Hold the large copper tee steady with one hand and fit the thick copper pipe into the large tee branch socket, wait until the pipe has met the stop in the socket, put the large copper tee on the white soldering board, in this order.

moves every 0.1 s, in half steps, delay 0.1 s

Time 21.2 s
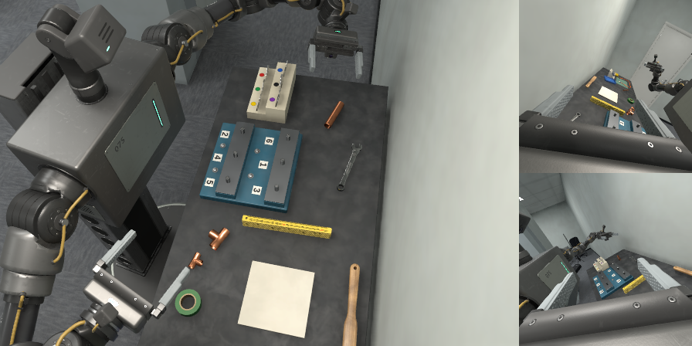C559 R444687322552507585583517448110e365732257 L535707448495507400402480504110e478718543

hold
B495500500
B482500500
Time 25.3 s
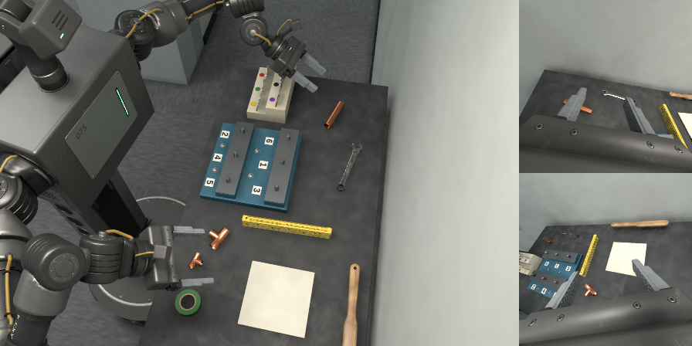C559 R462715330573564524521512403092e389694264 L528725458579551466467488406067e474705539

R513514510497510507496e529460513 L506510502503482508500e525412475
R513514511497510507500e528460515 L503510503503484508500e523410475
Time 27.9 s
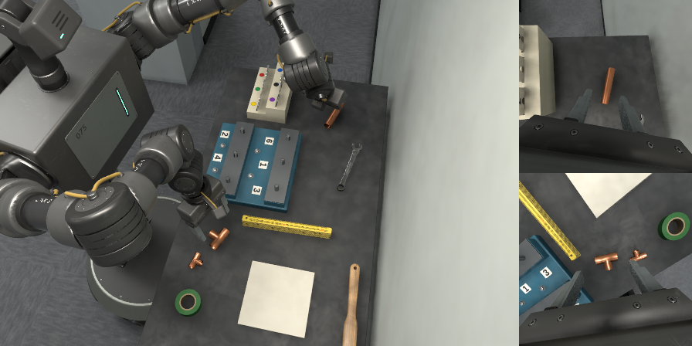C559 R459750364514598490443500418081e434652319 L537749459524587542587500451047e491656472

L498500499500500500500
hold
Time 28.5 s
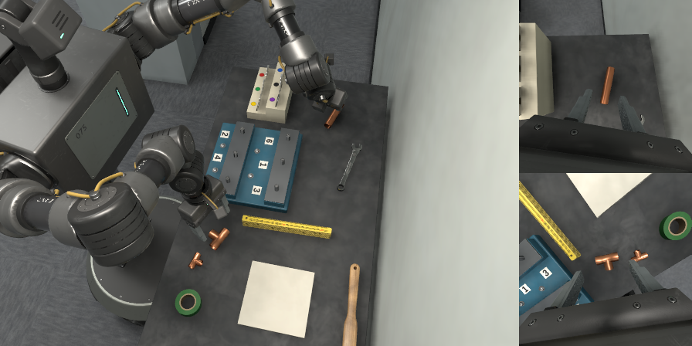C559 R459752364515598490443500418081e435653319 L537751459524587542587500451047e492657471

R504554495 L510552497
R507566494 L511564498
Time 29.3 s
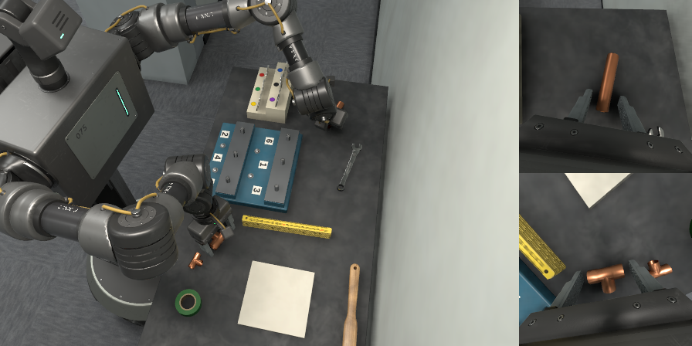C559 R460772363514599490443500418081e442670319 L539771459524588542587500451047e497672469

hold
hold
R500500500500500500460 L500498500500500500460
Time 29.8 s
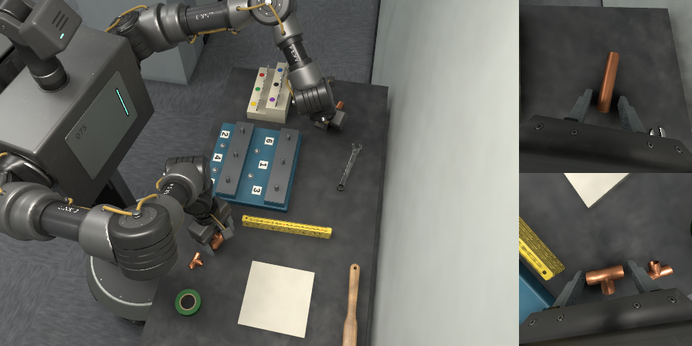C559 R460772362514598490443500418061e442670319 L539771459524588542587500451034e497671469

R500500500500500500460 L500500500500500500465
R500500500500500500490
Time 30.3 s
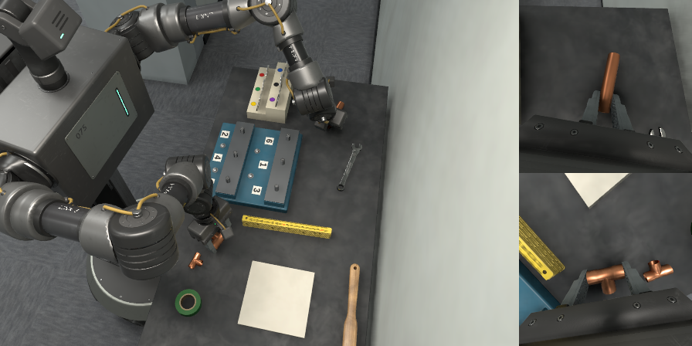C559 R460772363514599490443500418058e442670319 L539771459524588542587500451021e497671469

R504470501 L492444493500504500500
R506456502 L492418486499514497500
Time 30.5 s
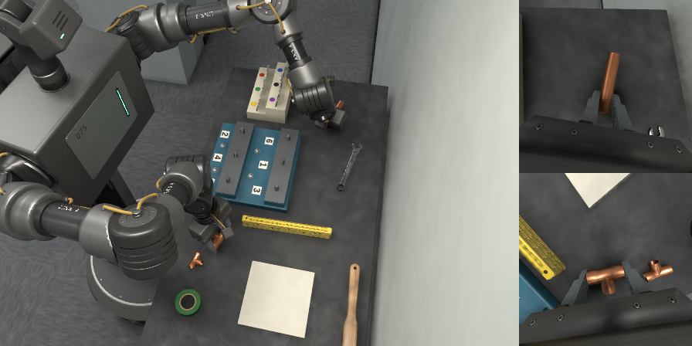C559 R460770363514599490443500418058e441667319 L539767458524588542587500451021e496667470

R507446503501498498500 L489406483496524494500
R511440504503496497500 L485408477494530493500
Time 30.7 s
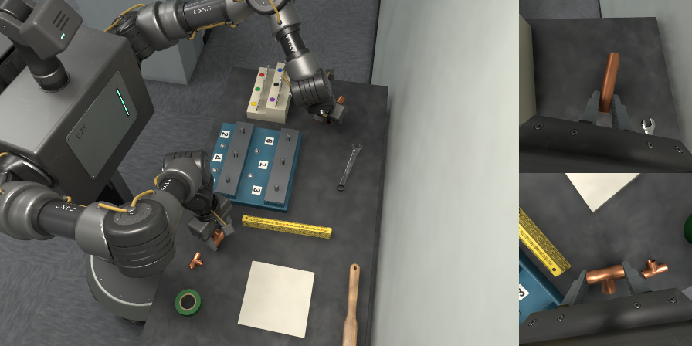C559 R461765363514598490443500418058e440663319 L538758457528588539583498445021e493660474

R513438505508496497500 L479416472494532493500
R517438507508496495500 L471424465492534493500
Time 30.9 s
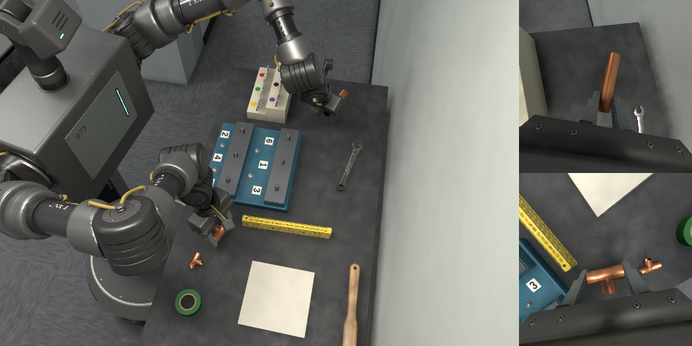C559 R463756364516598493445503417058e437659317 L535746453536588532574493433021e490653478

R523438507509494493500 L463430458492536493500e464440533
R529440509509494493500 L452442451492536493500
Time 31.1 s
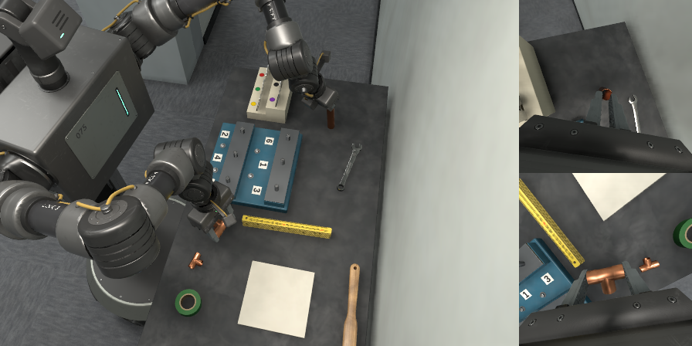C559 R464752364518598495446506416058e434655314 L533740450541587526567490426000e486646482

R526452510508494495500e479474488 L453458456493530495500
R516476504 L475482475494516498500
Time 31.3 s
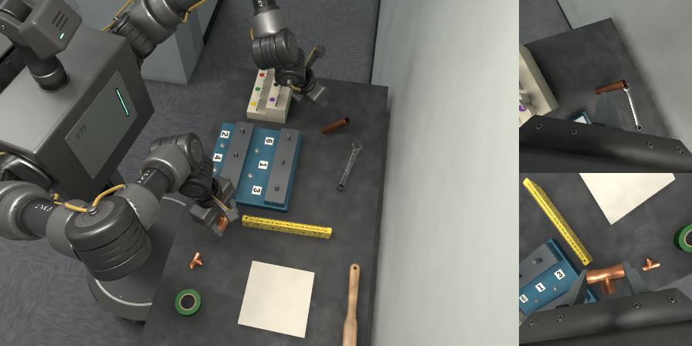C559 R467745365520598499448510415058e432653313 L527734445547587518556486418000e483642483

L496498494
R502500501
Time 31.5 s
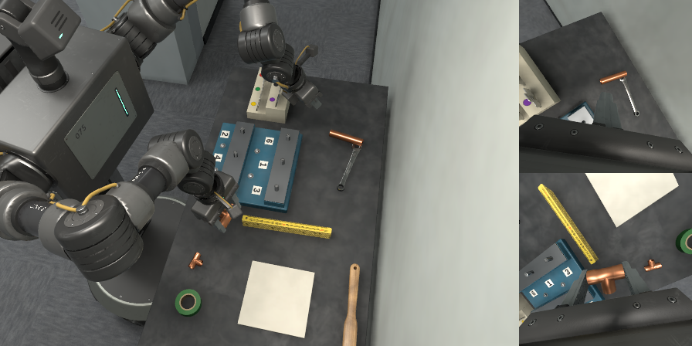C559 R468743365521598501449511415058e431652313 L525733443548586514553484416000e482642484

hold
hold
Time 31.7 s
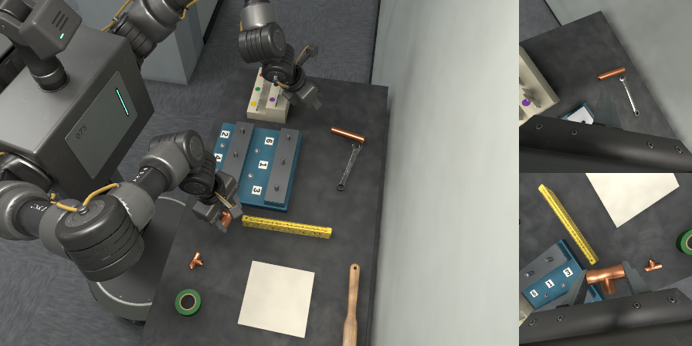C559 R469744365521598501449511415058e431652313 L526733443548587514553485416000e482642484

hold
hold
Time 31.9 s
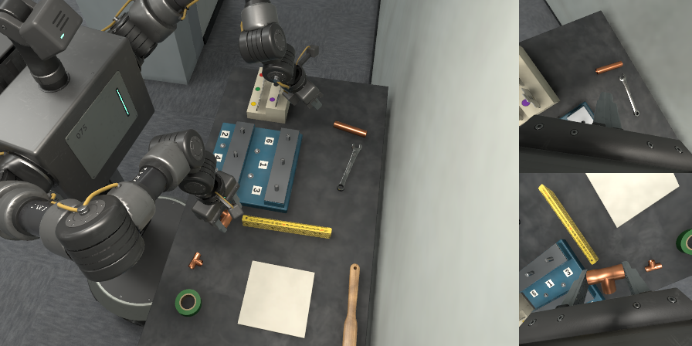C559 R468743365521598501449511415058e431652313 L525733443548587514553485417000e482642484

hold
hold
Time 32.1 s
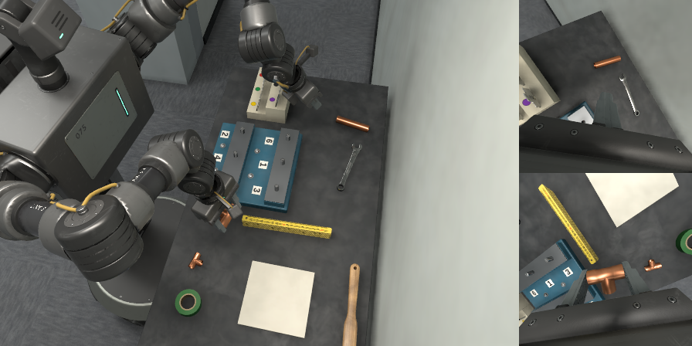C559 R468743365521598501449511415058e431652313 L525733443548587514553485417000e482642484

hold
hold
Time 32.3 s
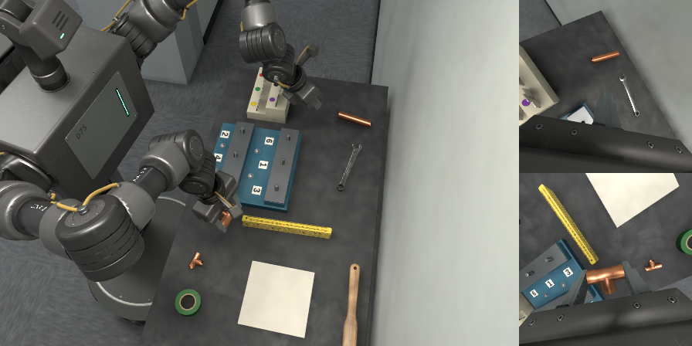C559 R469744365521598501449511415058e431652313 L526733443548587514553485417000e483642484

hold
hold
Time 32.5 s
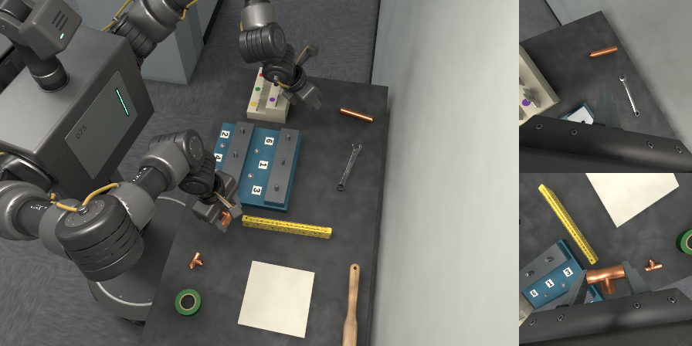C559 R468743365521598501449511415058e431652313 L525733443548587514553485417000e483642484

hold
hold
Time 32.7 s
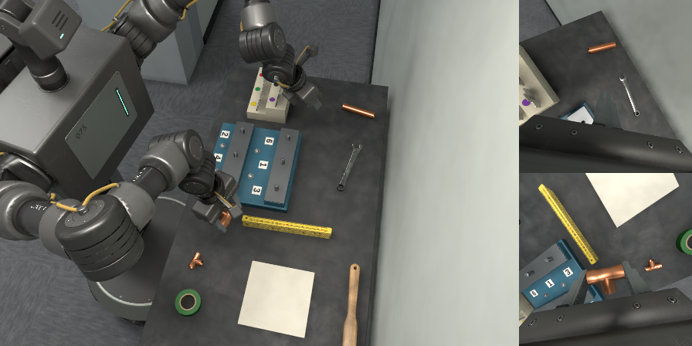C559 R468744365521598501449511415058e431652313 L525733443548587514553485417000e483642484

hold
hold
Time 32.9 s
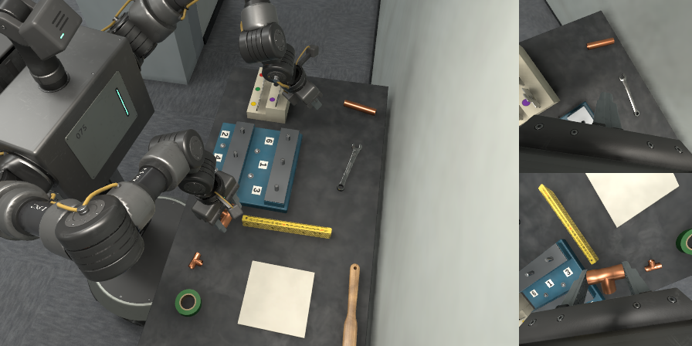C559 R468744365521598501449511415058e431652313 L525733443548587514553485417000e483642484

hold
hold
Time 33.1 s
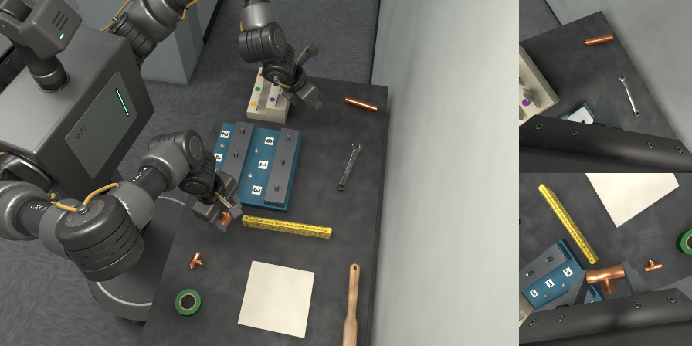C559 R468743365521598501449511415058e431652313 L525733443548587514553485417000e483642484

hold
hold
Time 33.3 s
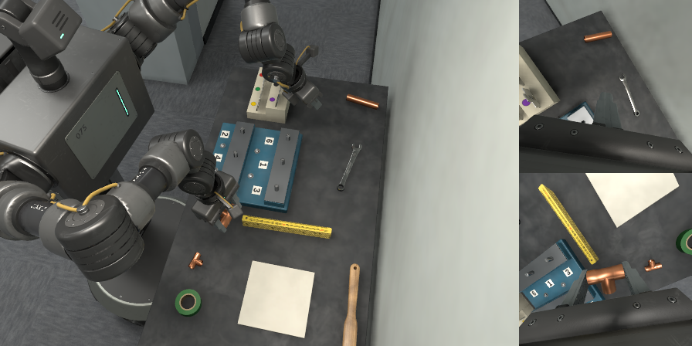C559 R468744365521598501449511415058e431652313 L525733443548587514553485417000e483642484

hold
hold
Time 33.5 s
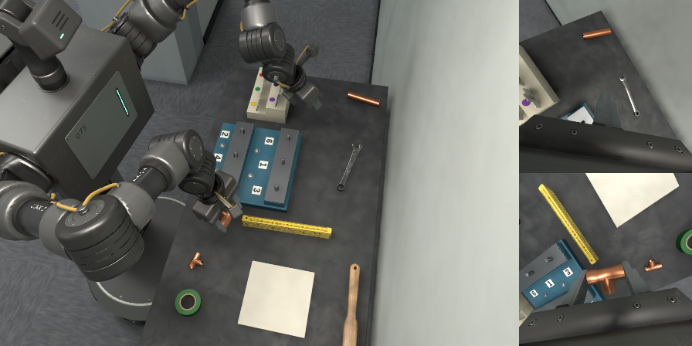C559 R468743365521598501449511415058e431652313 L525733443548587514553485417000e483642484

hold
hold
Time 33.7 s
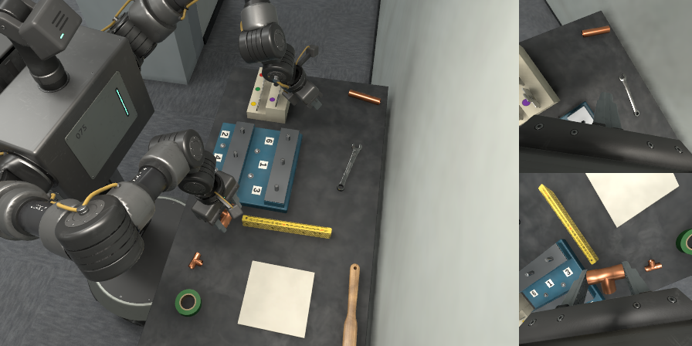C559 R468743365521598501449511415058e431652313 L525733443548587514553485417000e483642484

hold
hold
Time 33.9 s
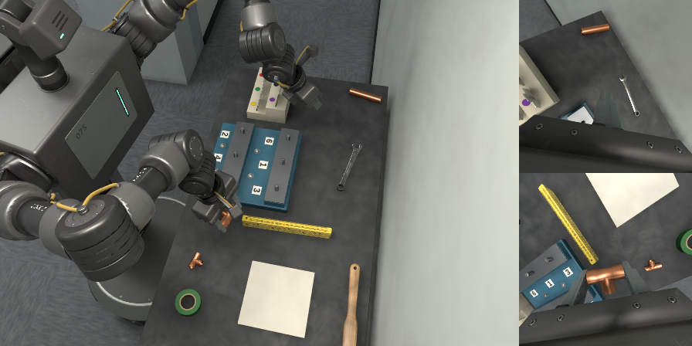C559 R468743365521598501449511415058e431652313 L525733443548587514553485417000e483642484

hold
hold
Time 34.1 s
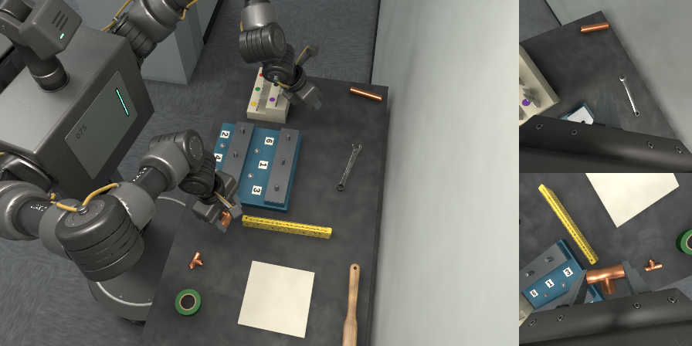C559 R468743365521598501449511415058e431652313 L525733443548587514553485417000e483642484

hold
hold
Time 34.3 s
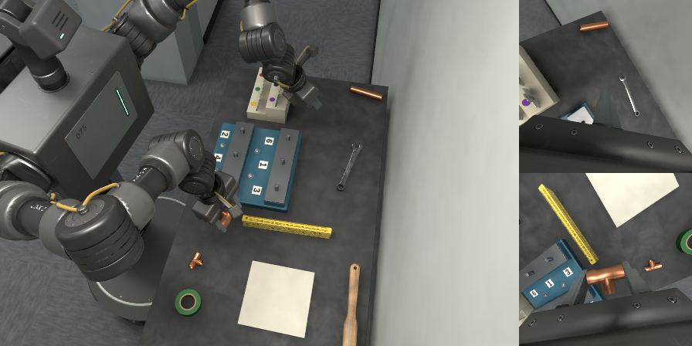C559 R468743365521598501449511415058e431652313 L525733443548587514553485417000e483642484

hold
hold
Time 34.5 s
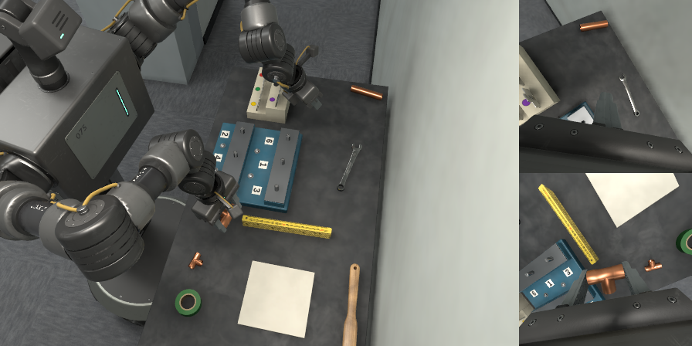C559 R468743365521598501449511415058e431652313 L525733443548587514553485417000e483642484

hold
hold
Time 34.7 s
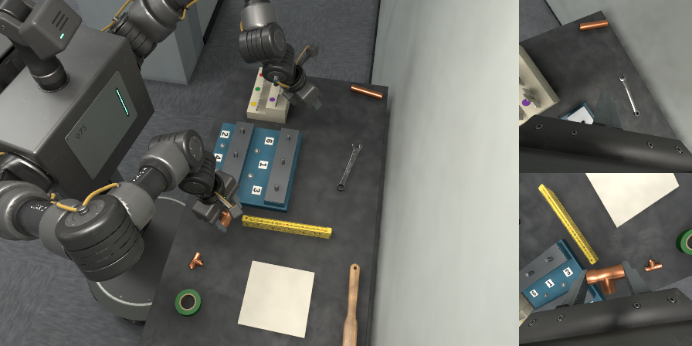C559 R468743365521598501449511415058e431652313 L525733443548587514553485417000e483642484

L502502505500502500540
L523514530502516501540
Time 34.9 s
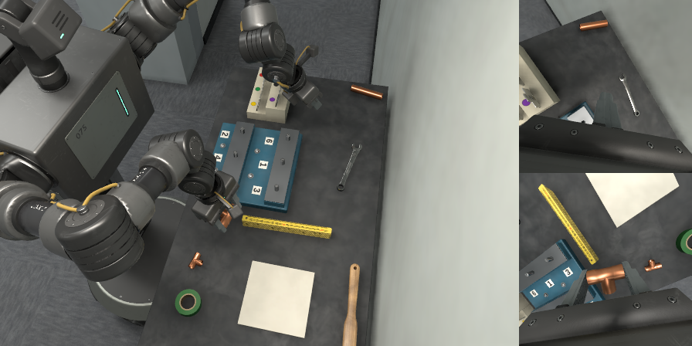C559 R468743365521598501449511415058e431652313 L526733443548587514553485416000e483642485

L545528561504530500540e511546588
L558536578504534500540e511568614
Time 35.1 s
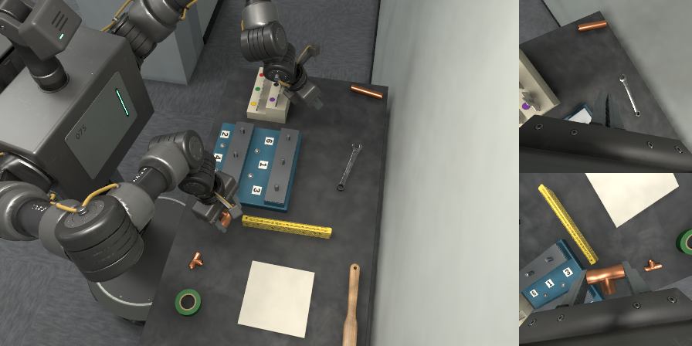C559 R468744365521598501449512415058e431652313 L529735447548587512546486412017e484646494

L558536583506536500540e506582618
L556534577507536498537e497586613
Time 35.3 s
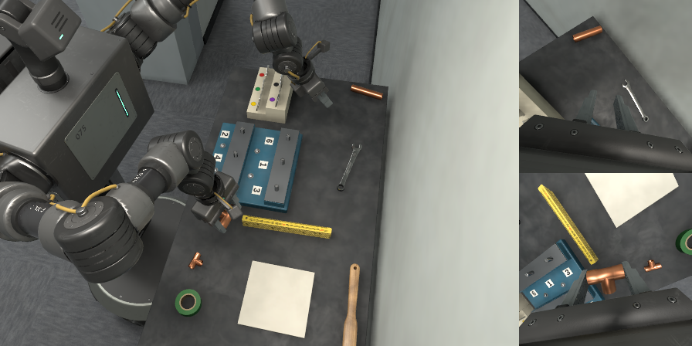C559 R468743366521598501449511415058e431652313 L535739456549587507535488407046e484655506

L555534575505536498500e487584604
L555532573505536498500e480582595
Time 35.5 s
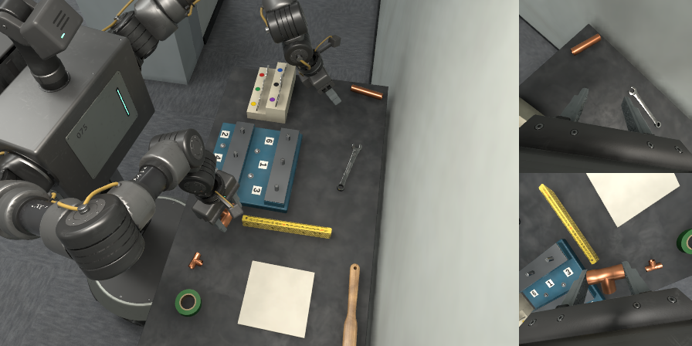C559 R469743366521598501449511415058e431652313 L541743464550587502522490403075e483664517

L556534577505536498500
L556534577506536496500
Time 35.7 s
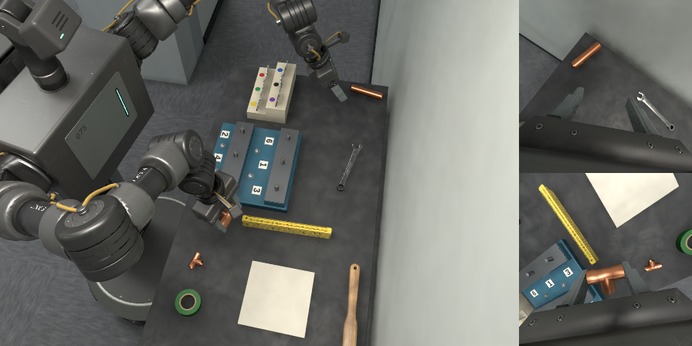C559 R468743365521598501449512415058e431652313 L547746472550586497509492401076e481672526

L555534575506538496500e474554554
L553538572506538496500e479552543
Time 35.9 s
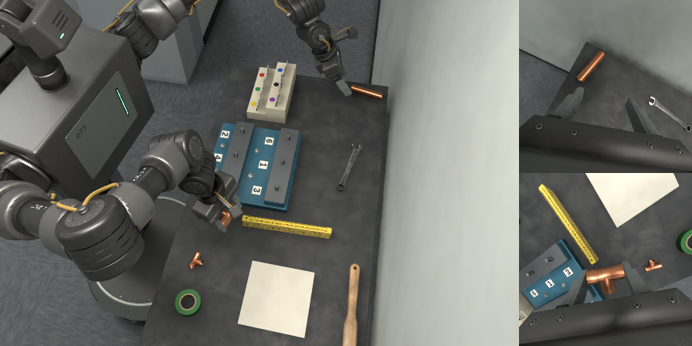C559 R468743366521598501449511415058e431652313 L554751483550586491491495401076e478677532

L551544567506536496500
L541556548504534495500
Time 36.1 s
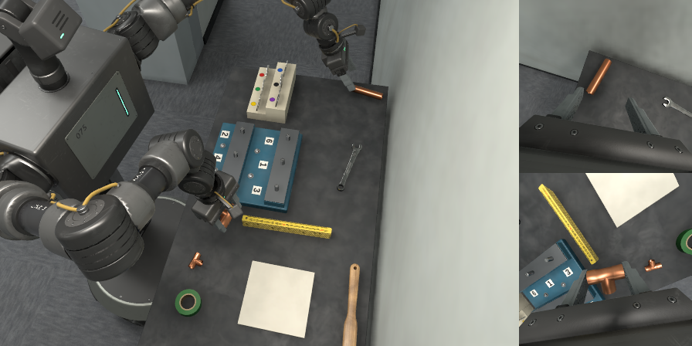C559 R468743365521598501449511415058e431652313 L559755489550586487481496402076e477682535

L530568529504532495500
L516564508503526497500e507542498
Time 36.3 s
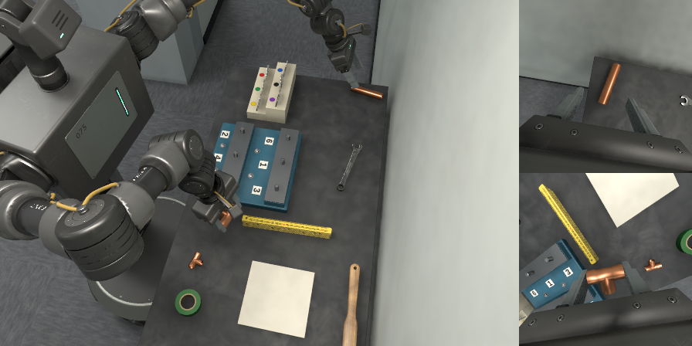C559 R468743366521598501449511415058e431652313 L563761494549585483469498405076e477686535

L508550497501518496500e505530498
L500528494501510498500e503518499
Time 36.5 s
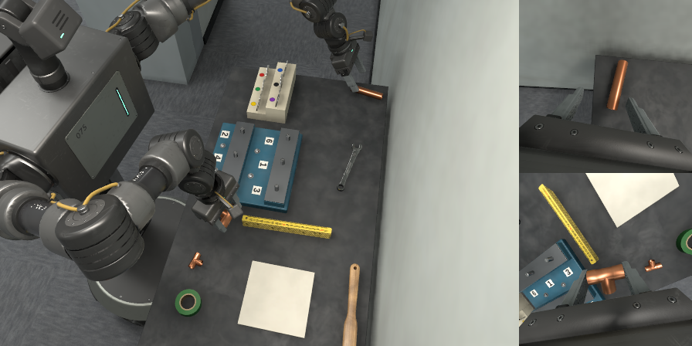C559 R469744366521598501449511415058e431652313 L564768494548585479461500408076e478690535

Le500504500
hold
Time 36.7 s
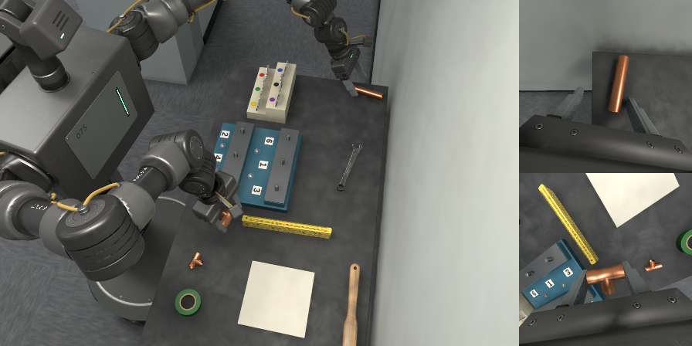C559 R468744366521598501449511415058e431652313 L564770494548585478459500409076e478690535

L501498498
L499500497
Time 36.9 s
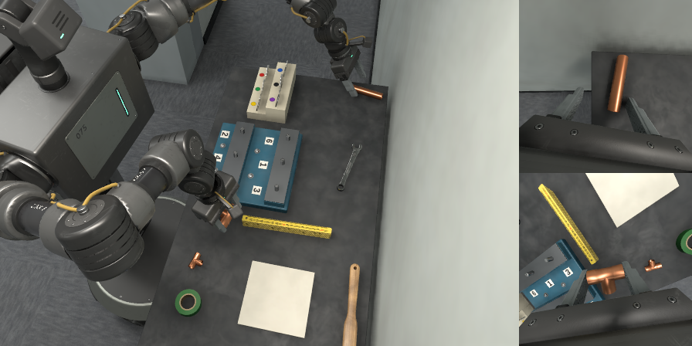C559 R468743365521598501449511415058e431652313 L564770494548585478459500409076e478690535

L496502483
L493502469
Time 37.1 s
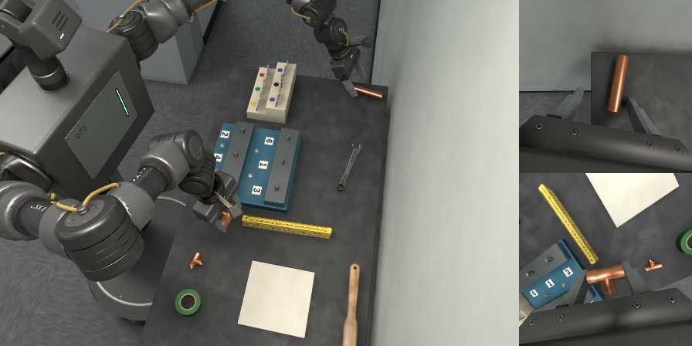C559 R468743366521598501449511415058e431652313 L564770494548585478459500409076e478690534

L492502476
hold
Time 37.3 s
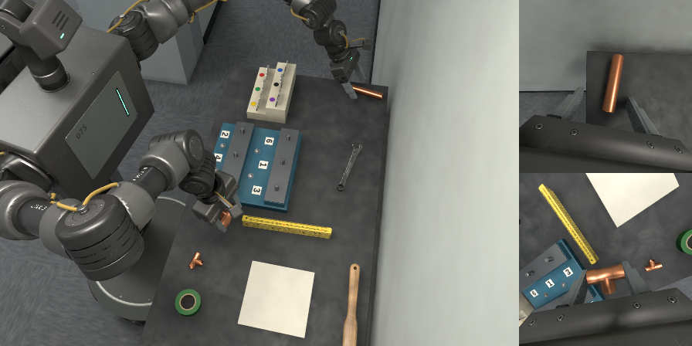C559 R468743366521598501449511415058e431652313 L563771490548585478459500409076e479690534

hold
L500500500498500499460
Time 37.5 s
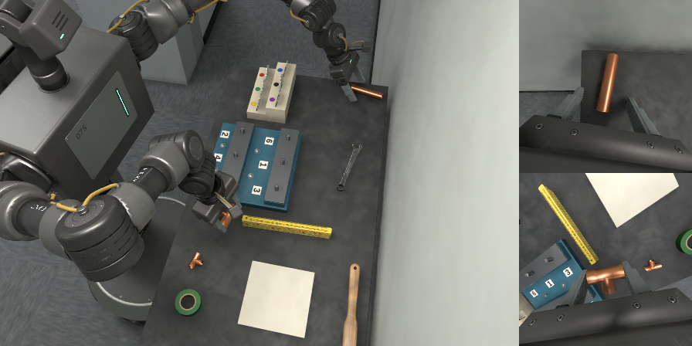C559 R468744365521598501449511415058e431652313 L563771490548585478459500409076e479690534

L500500500498500499460
L500500500500500500460
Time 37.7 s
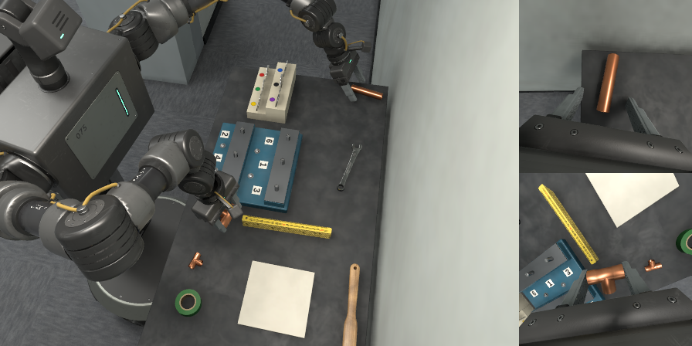C559 R468743366521598501449511415058e431652313 L563771490548585478459500409063e479690534

L500498500500502500460
L499498497500502500460
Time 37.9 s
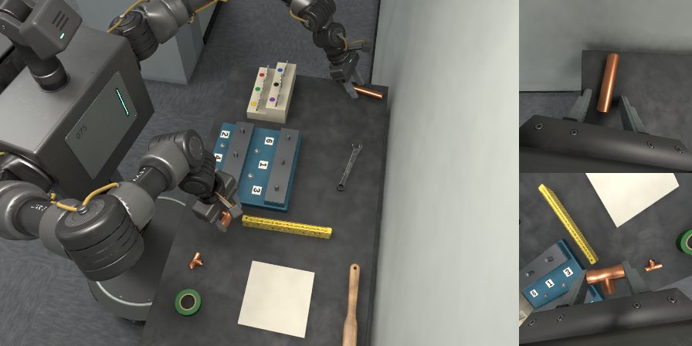C559 R468743365521598501449511415058e431652313 L563771490548585478459500409035e479690534

L500498500500500500471
L500500500
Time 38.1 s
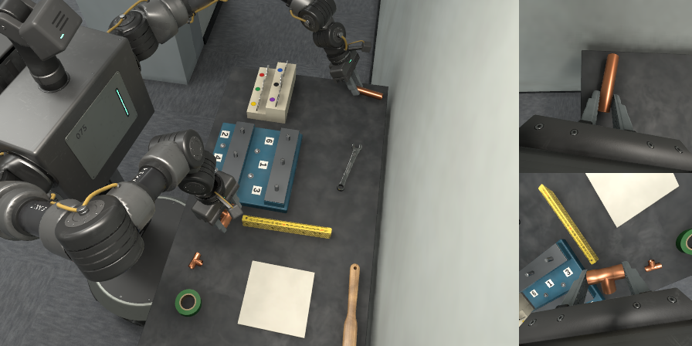C559 R468743365521598501449511415058e431652313 L563771490548585477458500409021e479690534

hold
L498494499
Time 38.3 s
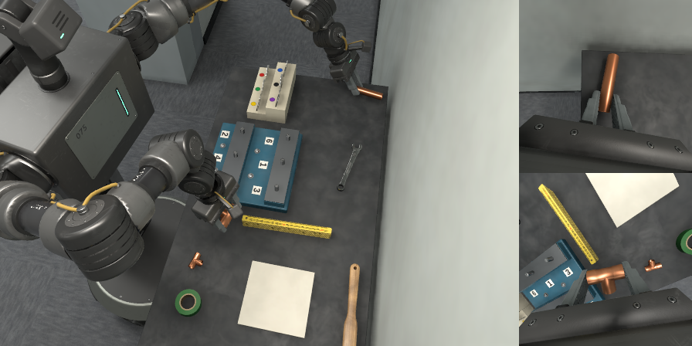C559 R468743366521598501449511415058e431652313 L563771490548585478458500409021e479690534

R508498501503502499500 L495470496
R519496505503504497500 L493440491
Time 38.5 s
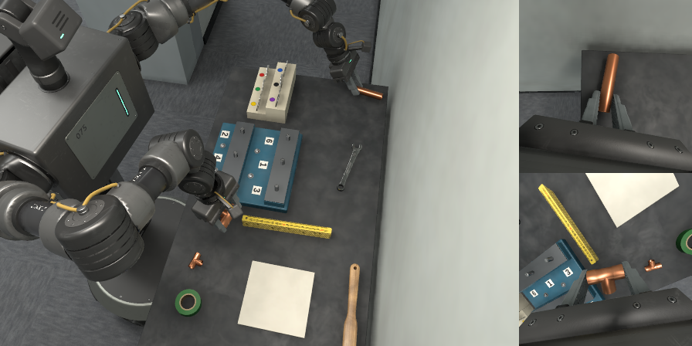C559 R469743366521598501448512415058e431652313 L563768489548585477458500409021e478689534

R528494506505506498500 L489414485497504501500
R536492507506508496500 L483398478494508504500
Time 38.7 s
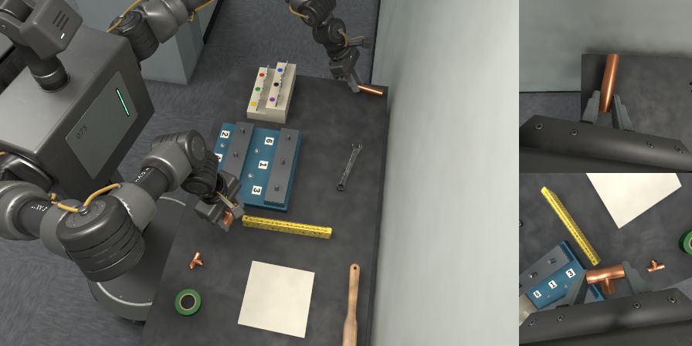C559 R472743366522598502447514416058e432653313 L562760488548585476457499410021e477686535

R543490510507510494500 L475394471492510505500
R547490512507512492500 L465402463492510505500e487460506
